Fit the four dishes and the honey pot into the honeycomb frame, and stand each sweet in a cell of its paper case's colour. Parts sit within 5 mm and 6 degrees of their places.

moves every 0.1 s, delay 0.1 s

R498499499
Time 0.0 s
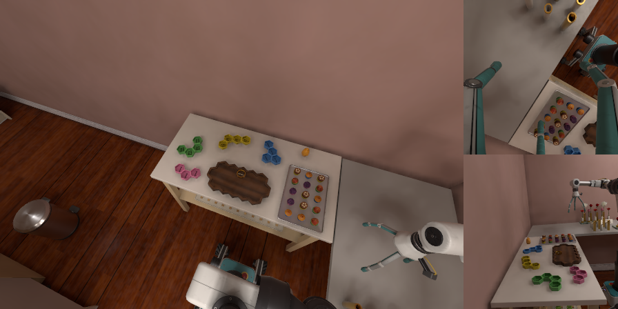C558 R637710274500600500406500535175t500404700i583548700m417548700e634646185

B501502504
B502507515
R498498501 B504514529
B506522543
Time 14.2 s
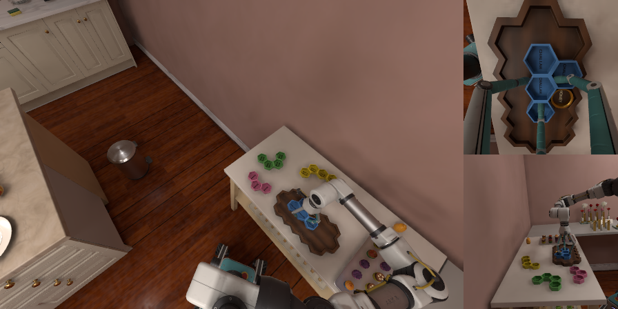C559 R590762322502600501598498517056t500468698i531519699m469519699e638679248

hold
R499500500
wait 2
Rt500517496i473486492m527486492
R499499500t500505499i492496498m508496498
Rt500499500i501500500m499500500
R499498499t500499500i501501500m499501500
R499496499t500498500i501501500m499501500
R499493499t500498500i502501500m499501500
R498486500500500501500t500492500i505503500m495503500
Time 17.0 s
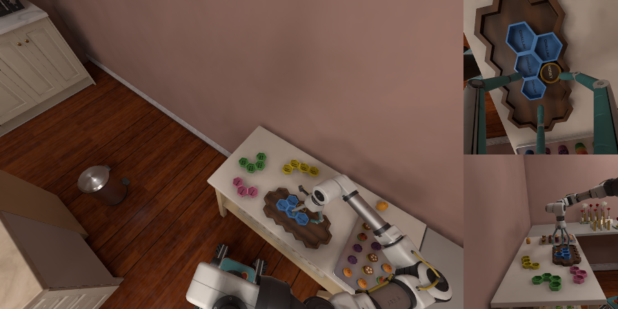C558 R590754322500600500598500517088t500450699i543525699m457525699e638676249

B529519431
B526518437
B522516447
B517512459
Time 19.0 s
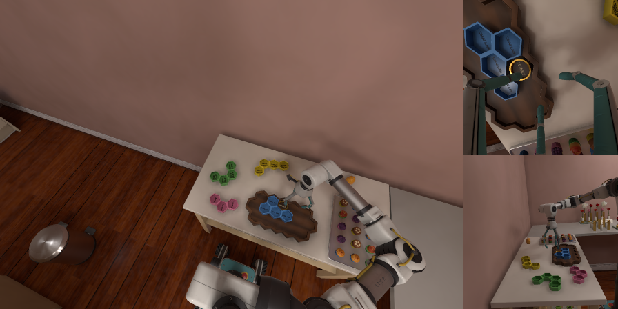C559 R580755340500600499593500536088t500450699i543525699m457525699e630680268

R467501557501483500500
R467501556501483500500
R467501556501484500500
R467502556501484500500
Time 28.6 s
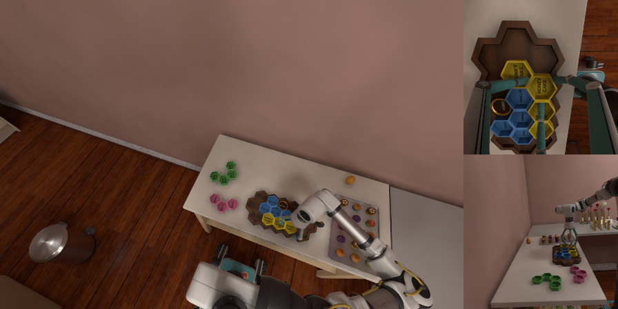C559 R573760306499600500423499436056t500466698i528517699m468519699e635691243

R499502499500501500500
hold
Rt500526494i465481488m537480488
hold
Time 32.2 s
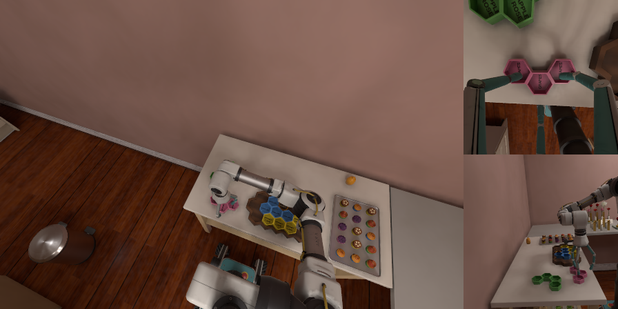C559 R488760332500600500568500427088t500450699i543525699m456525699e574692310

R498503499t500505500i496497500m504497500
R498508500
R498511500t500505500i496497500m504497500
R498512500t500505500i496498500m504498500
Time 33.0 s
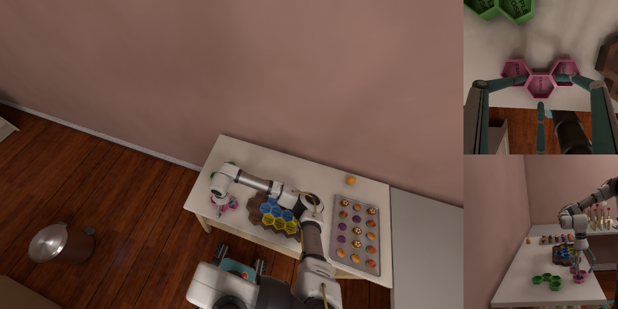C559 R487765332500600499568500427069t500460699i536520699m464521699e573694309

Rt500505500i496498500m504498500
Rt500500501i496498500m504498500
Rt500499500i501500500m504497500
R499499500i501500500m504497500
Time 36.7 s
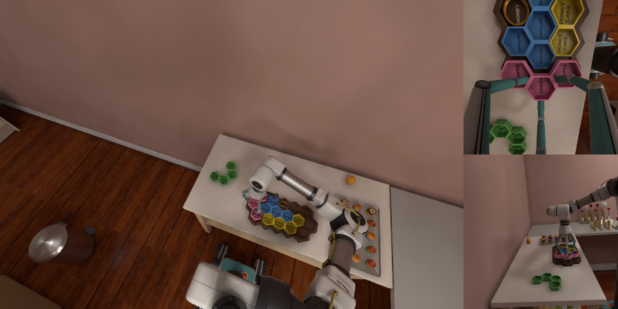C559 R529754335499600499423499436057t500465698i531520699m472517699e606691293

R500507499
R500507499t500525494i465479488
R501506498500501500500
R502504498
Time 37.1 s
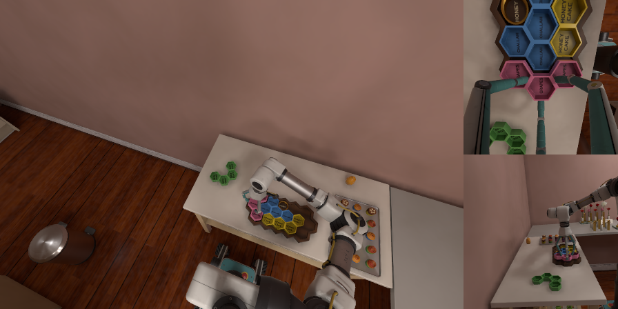C559 R529757335499600499423499436057t500465699i531520699m472517699e606692292

R502502498
R501501499
hold
R499502499
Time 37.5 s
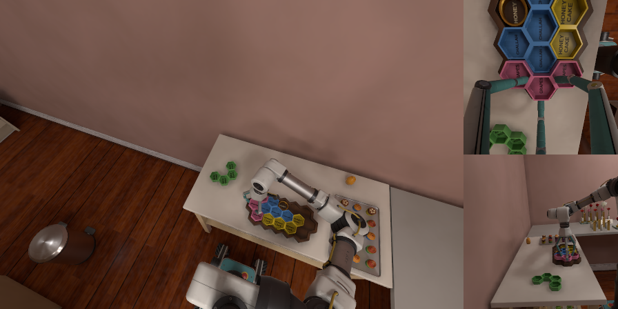C559 R530758335499600499422498437057t500465699i531520699m472517699e607693291

R499503499
R499506499
R499507500
R499506500
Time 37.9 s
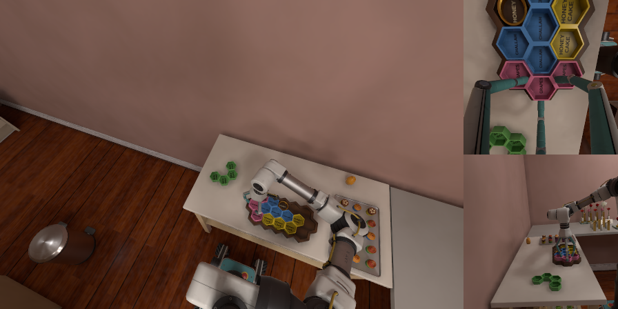C559 R530759335499600499422498437057t500465699i531520699m472517699e607694291

R499504500
hold
hold
hold
Rt500513497i482489495m518489495
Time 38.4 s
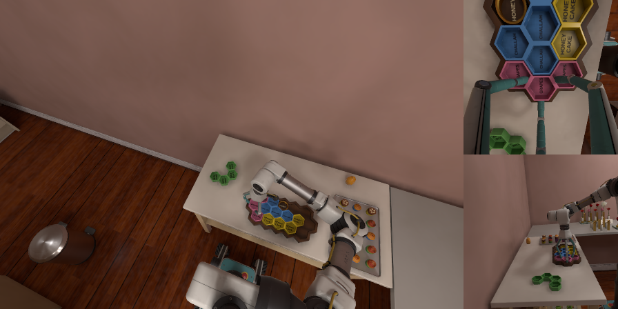C559 R530761335499600499422498437057t500465699i532520699m472517699e607694290

Rt500499500i500500501m500500501
R498499499i501500500m499500500
R498498499t500499500i501501500m498501500
R498495500t500499500i501501500m498501500
R498490500t500498500i501501500m498501500
R497485503500502500500t500492500i507504500m491505500
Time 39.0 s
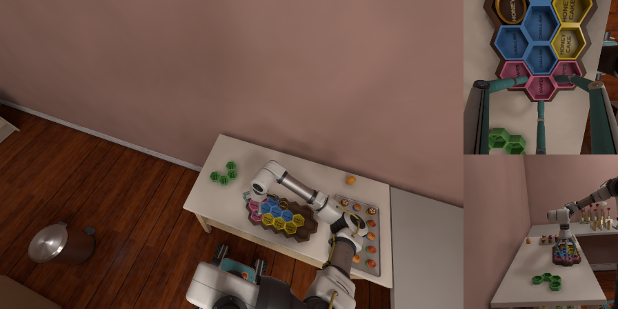C559 R530760335499600499422498437062t500462699i534521700m470518699e607694290

R494483508500506500500t500488501i511505500m487507500
R487486518500513499500i508504500
R479491528500520499500
R471496540500528499500
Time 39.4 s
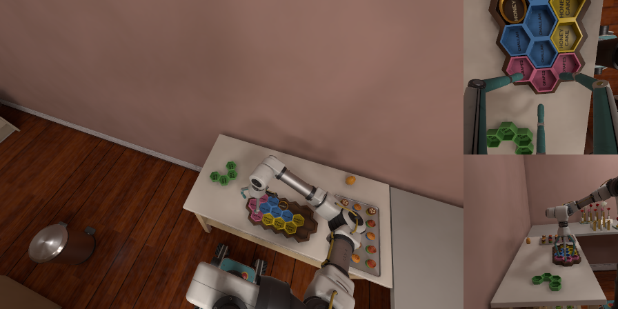C559 R526755340499600499415499448087t500450700i543525700m458525699e602692295

R466499548500534499500
R463501554501537499500m499500500
R462503555501539499500
R462505555501539499500
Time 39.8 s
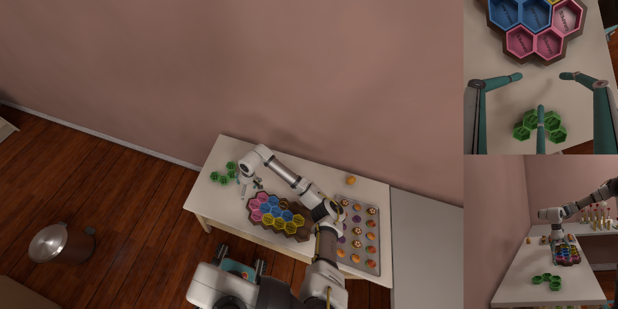C559 R516755356499600499402499482087t500450700i543525700m457525699e590693303

R463505553501538499500
R467506547502533499500
R473506539502528499500
R481506527502520500500
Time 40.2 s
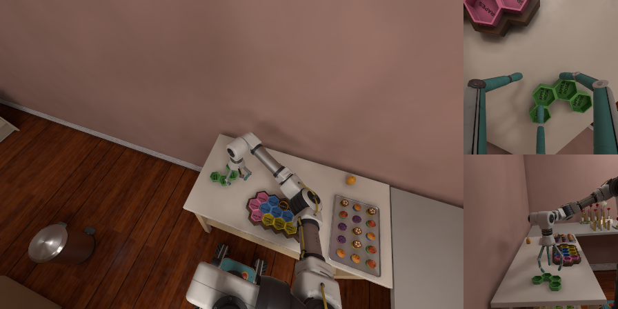C559 R504758373500600499403501526087t500450700i543525700m457525699e570691311

R488505517501513500500
R494503509
R497501503
hold
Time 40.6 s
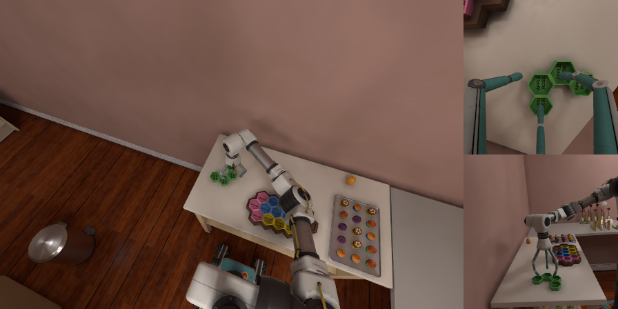C559 R501760380500600499408501540087t500450700i543525700m457525699e561689314

R499499499501500500500
hold
hold
R499504500t500503500i498498500m503499500
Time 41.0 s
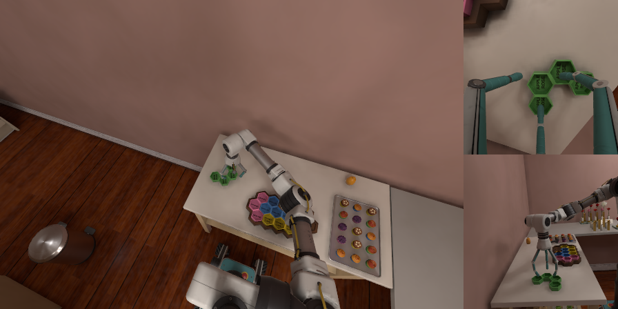C559 R501760380500600500409500540087t500450700i543525700m457525699e561689314

R499508500t500505500i496497500m504498500
R499511500m504498500
R499511500t500505500i496498500m504497500
R499509499t500505500i495498500m504497500
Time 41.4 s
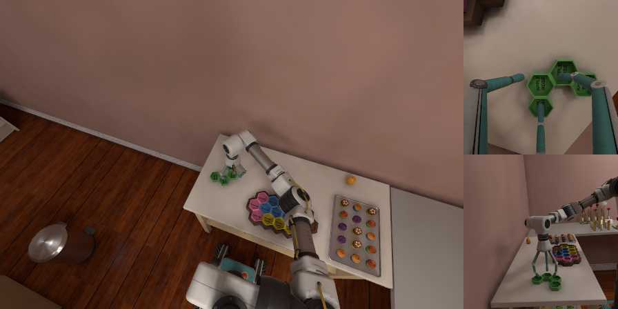C559 R501762380500600500409500540079t500455700i540523700m460523699e561690313

R499507499t500505500i496497500m504497500
R499504499t500505500i496497500m504498500
Rt500505500i495497500m504498500
Rt500505500m504498500
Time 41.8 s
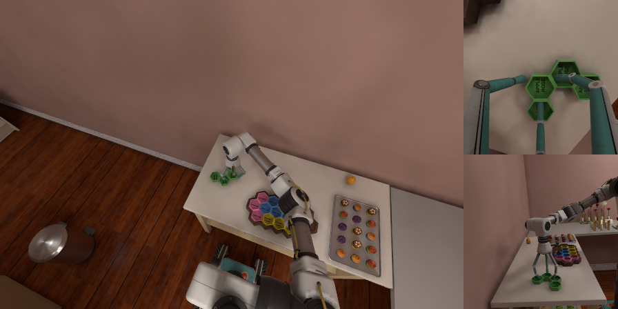C559 R501765380500600500409500540067t500461700i535520700m465520699e560691313

Rt500505500i495498500m504498500
Rt500506500i499500500m504498500
Rt500501500m500501500
Rt500510497i486492496m513492497
Rt500520494i472483491m527484492
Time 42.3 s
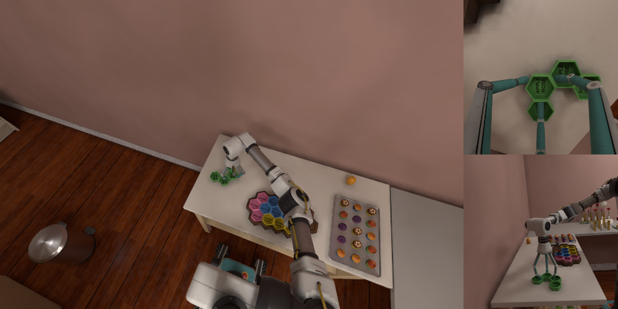C559 R501765380500600500409500540061t500466700i533519700m467520700e560691313

Rt500528491i462478487m537478487
Ri464479487
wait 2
R499495499
R500491499
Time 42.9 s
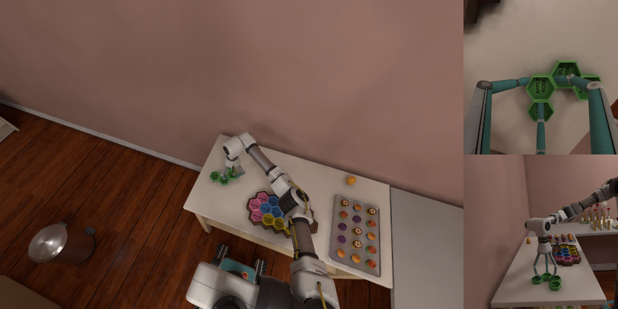C559 R501765380500600500409500540056t500469698i531519699m468519699e560691313

R504483497500499500500
R510477493500496500500
R522475485500492500500
R534477478500488500500
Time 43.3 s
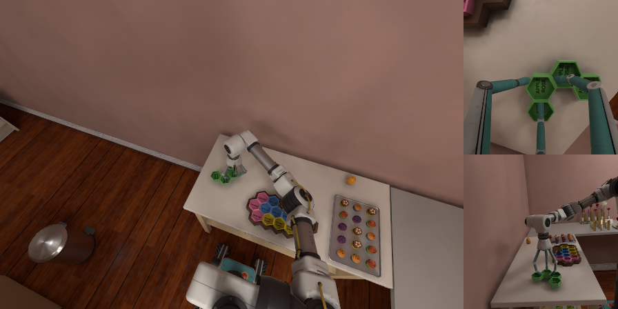C559 R503760379500600500407500538056t500469698i531519699m468519699e563690313

R545482472500485500500
R551487469499483500500
R554491466499482500500t500525493m537479487
R554494466499482500500
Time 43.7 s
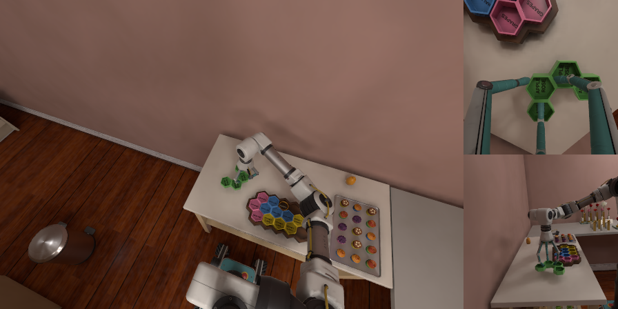C559 R519754369500600501402500521056t500469698i531519699m468519699e580690308

R555496465499482500500
R554497466499482500500
R554497466499482500500
R554497466499482500500
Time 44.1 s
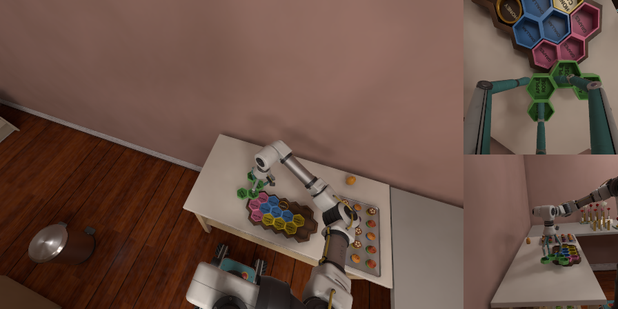C559 R538753358500600501400500499056t500469698i531519699m469519699e600690298

R554497466499481500500
R554497466499481500500
R554497466500481500500
R555497466500482500500
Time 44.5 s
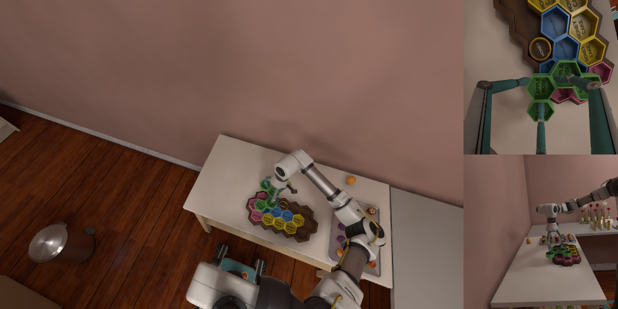C559 R557752346499600500403500476056t500469698i531519699m469519699e616688284

R555497466500482499500
R554498466499482499500
R553498467499482500500
R551499468499483500500
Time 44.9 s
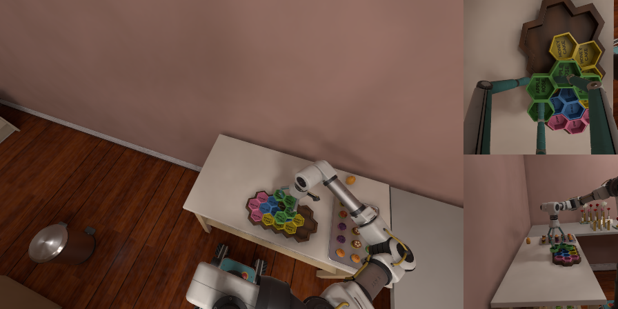C559 R576752335500600501411500455056t500469698i531519699m469519699e630684266

R545500472499485500500i463479488m537479487
R537501476499487500500
R526502483499491500500
R516503490500494499500
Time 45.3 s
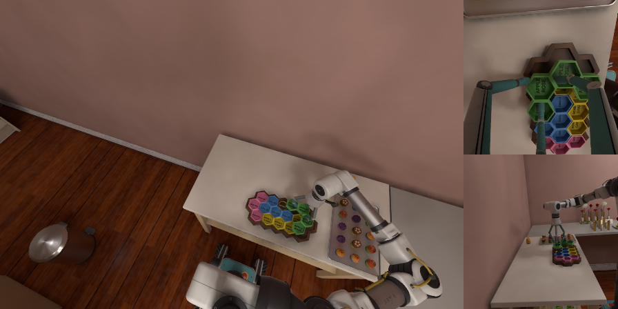C559 R592753325500600500420499440056t500469698i531519699m469519699e637680251

R507502495
hold
R499499499
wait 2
R499499500499500501500
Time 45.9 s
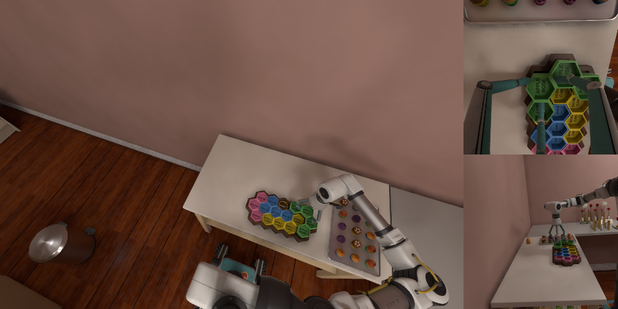C559 R595754323500600500423500437056t500469698i531519699m469519699e638679246

R500499500
R500501500499501502500
R500503499t500524494i463479487m538480487
R500505499
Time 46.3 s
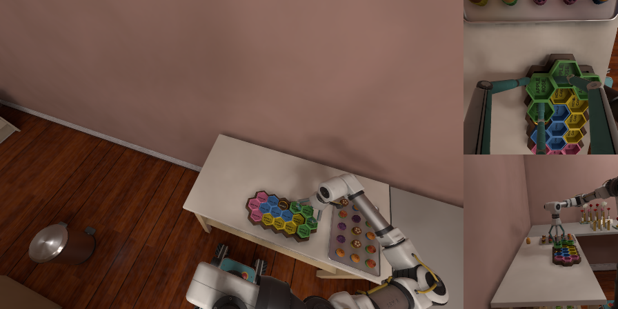C559 R595754323499600499422498437056t500469698i531519699m469519699e638679246

R499506499
R497507500
R496507500500499500500
R496506500
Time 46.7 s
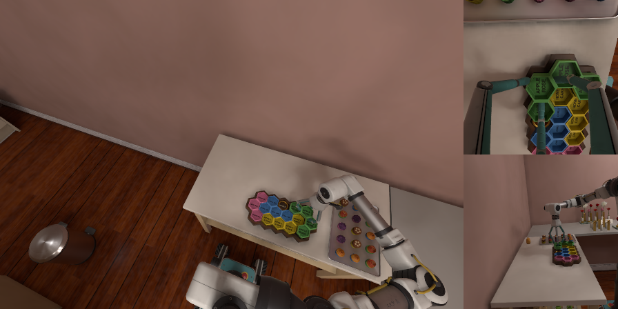C559 R595756323498600499422498437056t500469698i531519699m469519699e638680246

R498506499
R498506499
R499507499
R499506500
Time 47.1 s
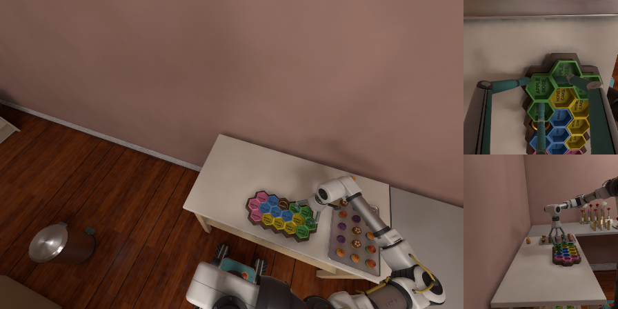C559 R595760323498600499422498437056t500469698i531519699m469519699e638682246

R499504500
Ri462480487
hold
hold
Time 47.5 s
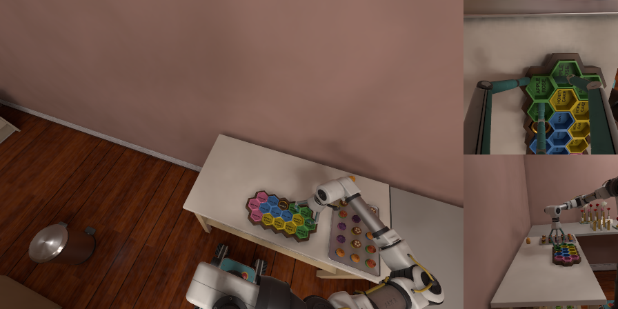C559 R595761324498600499422498437056t500469698i531519699m469519699e638682246

Rt500512497i481490495m520489495
Rt500499500i500499500m501500500
R499499499i501500500m499500500
R499498499t500498500i501500500m499501500
R499495499t500498500i501501500m499501500
R499491500500500499500t500497500i502501500m498501500
R499484500501500499500t500490501i507503500m493503500
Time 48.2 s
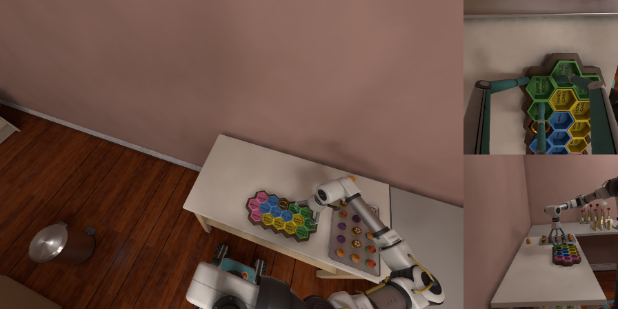C559 R595761323498600499423498437062t500466698i533521699m466521699e638682246

R498478500i506502500m494502500
R498477499501500499500t500493501i503501500m497501500
R498480499m500499500
R499488499t500499500
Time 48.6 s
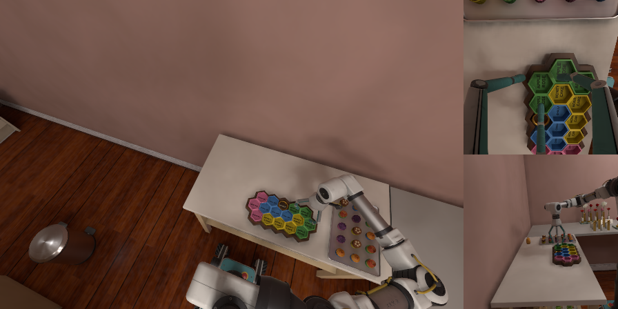C559 R595753323500600500423500437076t500456699i539523699m461523699e638679246

Rt500499500
hold
hold
B500499500
B499492500
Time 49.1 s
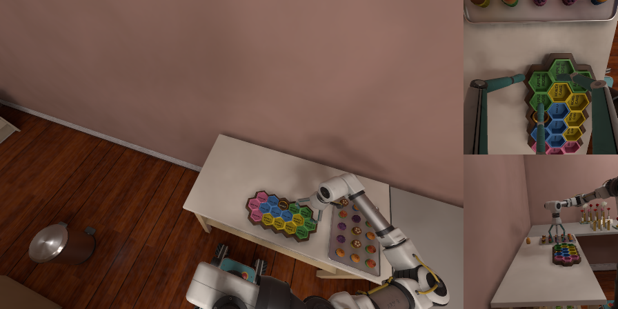C559 R595752323500600500423500437076t500456699i539522699m461522699e639679246

B497480500
B496466500
B495454500
B493446500
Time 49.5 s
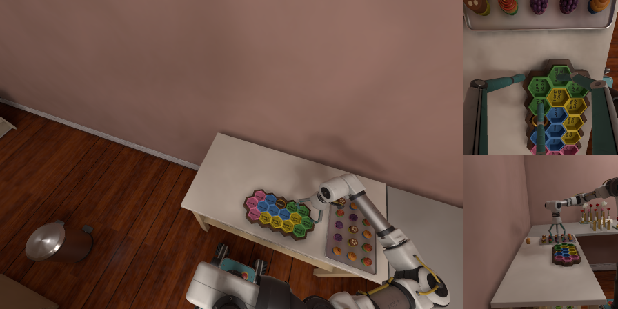C559 R598752322501600500423500437076t500456699i539522699m461522699e644679244

B493443500
B493445500
B494451500
B495460500
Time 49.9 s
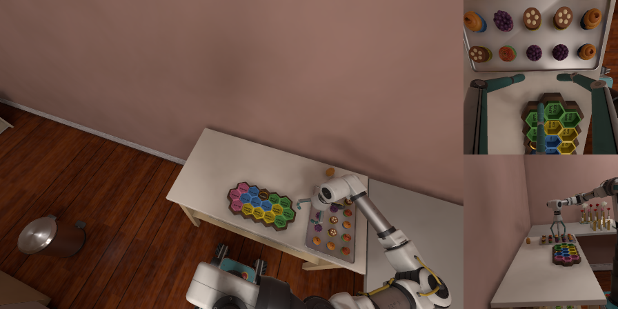C559 R596752323500600500422500437076t500456699i539522699m461522699e639679245

B496471500
B498485500
hold
hold
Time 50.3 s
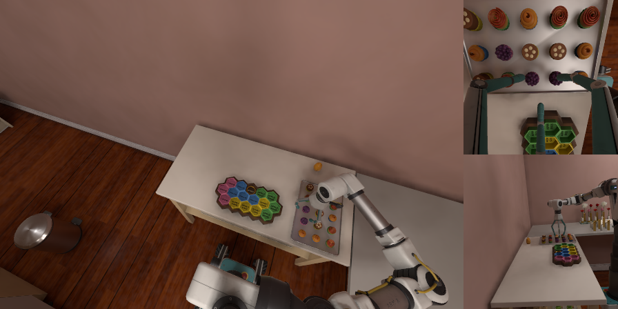C558 R592752325499600500422500437076t500456699i539522699m461522699e634679249

hold
hold
hold
hold
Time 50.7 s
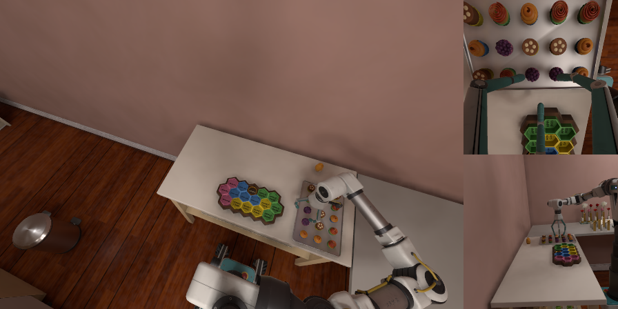C559 R594752324500600500423500437076t500456699i539522699m461522699e639679247

hold
hold
hold
hold
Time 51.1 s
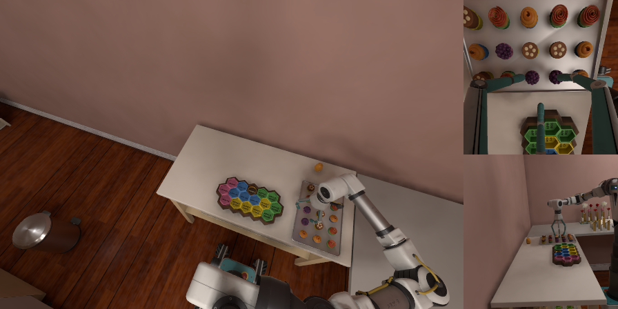C559 R595752323500600500423500437076t500456699i539522699m461522699e638679246

R501498504
R504498510500501500500
R509497522500503500500
R514496533500504500500
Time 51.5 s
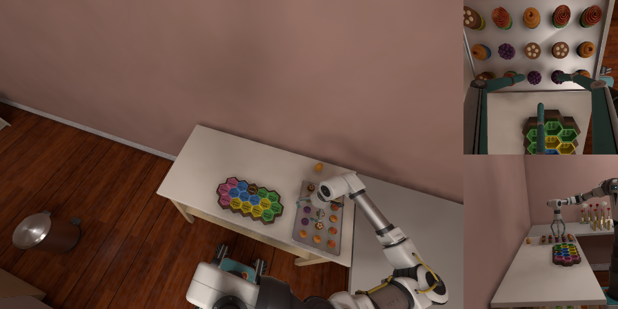C559 R596752326500600500422500437076t500456699i539522699m461522699e638679247

R519495543501505499500
R523495550503505499500
R525494553504506498500
R525494554505506498500
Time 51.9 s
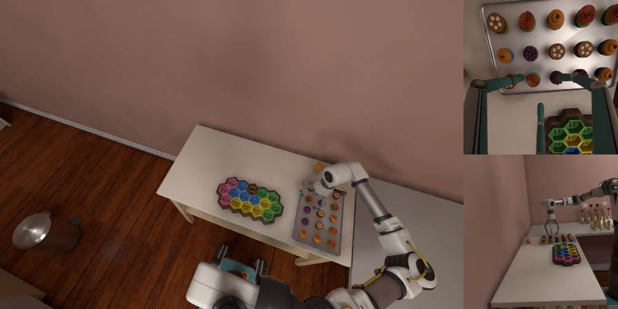C559 R603751341500600501419500442076t500456699i539522699m461522699e635680256

R525494554505506498500
R525494554505506498500
R526494554505506498500
R525495555505506498500
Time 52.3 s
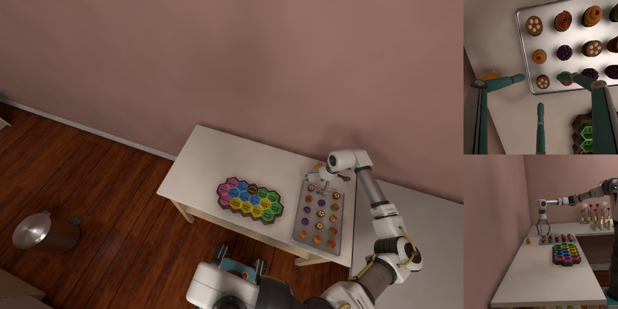C559 R613749360502600506415504448076t500456699i538522699m461522699e631679267

R525496555505507498500
R524497554504507498500
R523499550504506498500
R520501543502505499500
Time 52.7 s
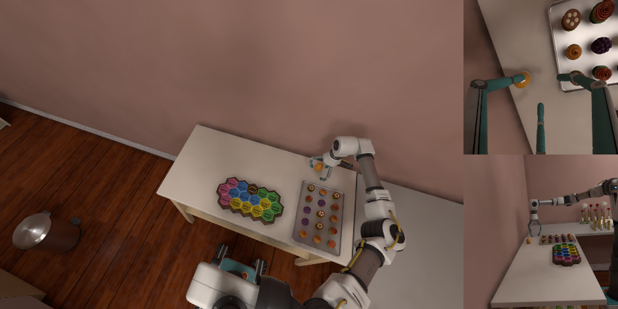C559 R622748380503599510411507456076t500456699i538522699m461522699e623677281

R514504531
R508505519501502499500
R503504508
hold
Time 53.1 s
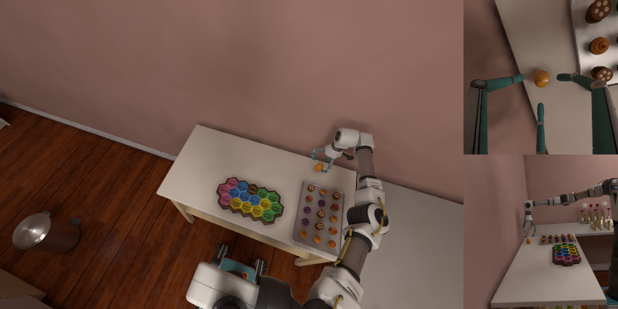C559 R627750390504599510409508459076t500456699i538522699m461522699e613674293

hold
hold
hold
R499503497t500505500i496497500m504498500
R500508496
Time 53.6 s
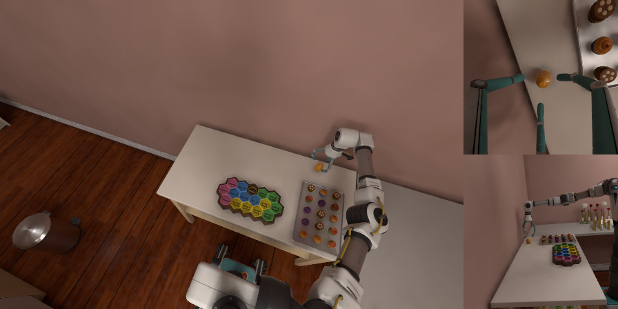C559 R628751391505599511409509459076t500456699i538522699m461522699e613674293

R500512496t500505500i496497500m504498500
R499514498t500505500i496498500m504498500
R498514499t500505500i496498500m504497500
R498513499t500505500i496498500m504497500
